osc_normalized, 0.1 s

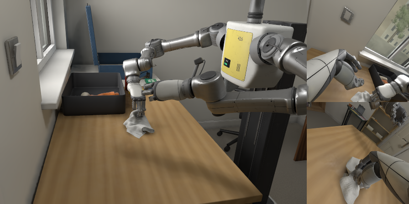R 574 -26 58, 0 0 -100, -8 100 0, 1, tips 18 46 132, 25 64 135, 7 62 134, -11 47 60. L 573 221 261, 15 -90 -41, -99 -16 0, 29, tips 15 -28 135, 26 -73 135, 7 -73 135, -11 -43 71. Base. Camera 791 1065 551, -24 -90 -36, -97 23 5

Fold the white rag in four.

[-0.001, -0.001, 0.016, -0.008, 0.002, -0.007, 1.00, 0.000, 0.000, 0.000, 0.000, 0.000, 0.000, 0.000, 0.000, 0.000, 0.000, 0.000, 0.000, 0.000, 0.000, 0.000, 0.000, 0.000, 0.000, 0.44, 0.000, 0.000, 0.000, 0.000, 0.000, 0.000, 0.000, 0.000, 0.000, 0.000, 0.000, 0.000, 0.000, 0.000, 0.000]
